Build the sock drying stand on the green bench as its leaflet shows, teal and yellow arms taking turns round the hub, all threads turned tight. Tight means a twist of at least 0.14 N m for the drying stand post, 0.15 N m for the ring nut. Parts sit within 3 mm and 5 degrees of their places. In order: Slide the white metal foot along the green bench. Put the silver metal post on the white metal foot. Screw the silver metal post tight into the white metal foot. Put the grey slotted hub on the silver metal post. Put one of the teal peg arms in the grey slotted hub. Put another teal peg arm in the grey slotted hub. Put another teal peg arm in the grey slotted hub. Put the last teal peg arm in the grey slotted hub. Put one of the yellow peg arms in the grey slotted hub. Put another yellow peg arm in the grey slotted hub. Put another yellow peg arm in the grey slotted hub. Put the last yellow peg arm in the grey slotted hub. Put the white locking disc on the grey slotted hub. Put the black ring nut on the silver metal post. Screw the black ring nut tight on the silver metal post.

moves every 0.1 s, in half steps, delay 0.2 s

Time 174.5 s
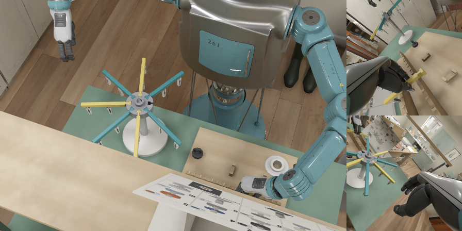C560 R414769465500600500495500400044t515517624i522576625m504576625e417758550 L552826366498600495594500465007t514465626i522444626m504442627e618778412

L463456537499468503500e527474505
L456468544501464502500
L455472544501464502500
L456472542501464502500
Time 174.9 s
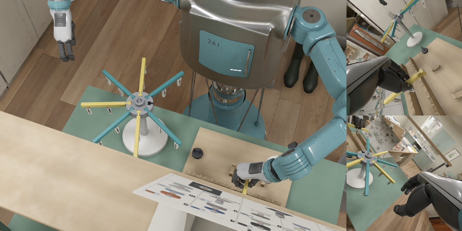C560 R414769465500600500495500400044t515517624i522576625m504576625e417758550 L547812372499600494598500480007t514465626i522444626m504442627e624771412

L456474542501464502500
L456472544499464503500
L455474544499462503500
L456474544501462502500
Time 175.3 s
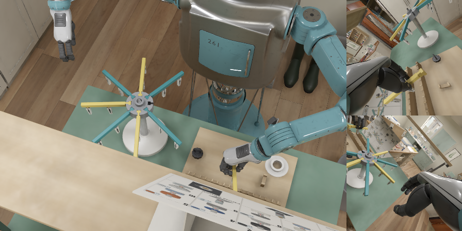C560 R414769465500600500495500400044t515517624i522576625m504576625e417758550 L537806381500600494600501507007t514465626i522444626m504442627e626767413

L456474542501464502500e472466493
L456472542501464502500
L456472544501462502500
L456472544500462500500
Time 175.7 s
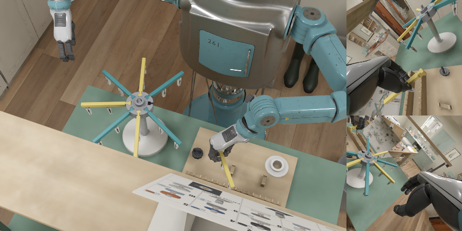C560 R414769465500600500495500400044t515517624i522576625m504576625e417758550 L528801390501600493594502534007t514465626i522444626m504442627e622762412

L456474542498464501500
L455474544499464503500
L455472544501462502500
L456472542500462500500
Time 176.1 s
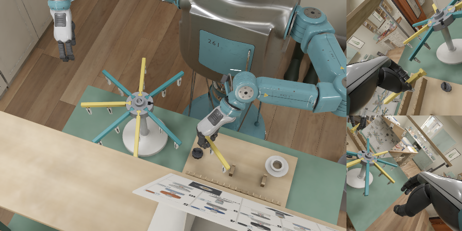C560 R414769465500600500495500400044t515517624i522576625m504576625e417758550 L519795400502600493582503558007t514465626i522444626m504442627e611755411

L456474542500464500500
L456474544498464501500e421460518
L456474544498464501500e420458525
L456472544500464500500
